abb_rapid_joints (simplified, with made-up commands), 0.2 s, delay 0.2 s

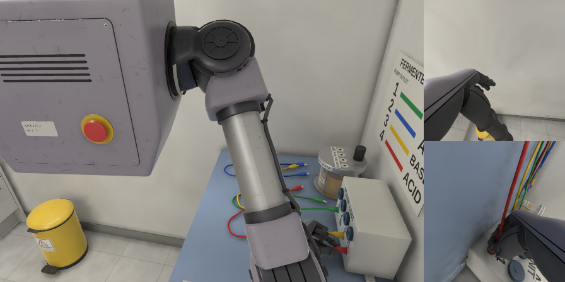R joints -46 17 90 -73 -55 35, 125 -515 44, -21 -93 -30, 95 -11 -30, 0, tips 13 45 122, 21 52 124, 5 64 126, -12 43 56, -28 40 50. L joints 24 -13 105 -25 -89 16, 571 240 289, 7 -3 -100, -92 -38 -6, 96, tips 15 12 123, 26 -105 124, 5 -106 125, -16 -106 122, -40 -102 103. Torso joints 573. Base. Camera -419 -249 713, 86 10 -50, 9 -100 -4
T_ROB_R: MoveAbsJ [-45.6,16.8,90.4,-72.8,-54.6,35.1], v10, fine, tool0;
T_ROB_R: g_MoveTo 0.0;
T_ROB_R: Set_thumb [13.4,45.5,122.5];
T_ROB_R: Set_index [20.8,51.6,124.5];
T_ROB_R: Set_middle [5.0,64.1,126.3];
T_ROB_R: Set_ring [-11.8,42.8,55.7];
T_ROB_R: Set_little [-27.8,40.1,50.3];
T_ROB_L: MoveAbsJ [23.7,-13.3,104.6,-24.7,-88.6,16.2], v10, fine, tool0;
T_ROB_L: g_MoveTo 96.0;
T_ROB_L: Set_thumb [15.0,12.0,123.1];
T_ROB_L: Set_index [25.9,-105.4,124.4];
T_ROB_L: Set_middle [5.0,-106.2,125.3];
T_ROB_L: Set_ring [-16.1,-106.3,121.7];
T_ROB_L: Set_little [-39.7,-102.0,103.2];
Set_torso [573.3];
Set_base [0.0,0.0,0.0];

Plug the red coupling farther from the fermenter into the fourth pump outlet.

T_ROB_R: MoveAbsJ [-44.1,14.9,90.5,-72.5,-55.5,32.7], v40, fine, tool0;
T_ROB_R: Set_thumb [19.3,70.4,109.8];
T_ROB_R: Set_index [19.9,38.7,118.6];
T_ROB_R: Set_middle [5.0,42.0,118.1];
T_ROB_R: Set_ring [-11.7,42.9,55.7];
T_ROB_R: Set_little [-27.5,40.2,50.3];
T_ROB_L: MoveAbsJ [23.7,-13.2,104.7,-24.6,-88.6,16.1], v10, fine, tool0;
Set_base [-0.1,-0.2,0.0];
